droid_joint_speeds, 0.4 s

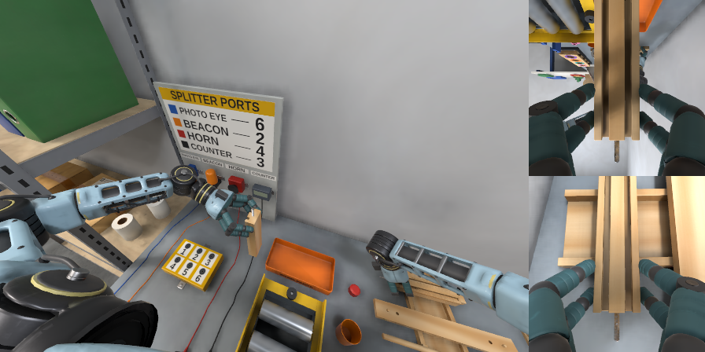R joints 74 33 -116 78 -123 80 54, 494 -317 38, 7 -57 -82, -99 -12 0, 44, tips 19 -30 131, 19 30 131, -19 30 131, -19 -30 131. L joints 23 81 -40 116 -37 56 3, 383 171 274, 1 -91 -42, 100 1 0, 42, tips 19 29 130, 19 -29 131, -19 -29 131, -19 29 131. Torso joints 753. Base. Head 22 41. Camera 132 32 700, 70 27 -66, 37 -93 0

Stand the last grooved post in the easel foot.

[0.01, 0.01, 0.00, 0.02, 0.00, 0.01, 0.00, 0.76, 0.000, 0.042, -0.017, 0.000, -0.057, -0.031, 0.000, -0.056, -0.031, 0.000, 0.057, -0.032, 0.01, 0.03, 0.02, 0.01, 0.03, 0.01, 0.00, 0.76, 0.000, 0.000, 0.000, 0.000, 0.000, 0.000, 0.000, 0.000, 0.000, 0.000, 0.000, 0.000, 0.000, 0.000, 0.000, 0.000, 0.00, 0.00]
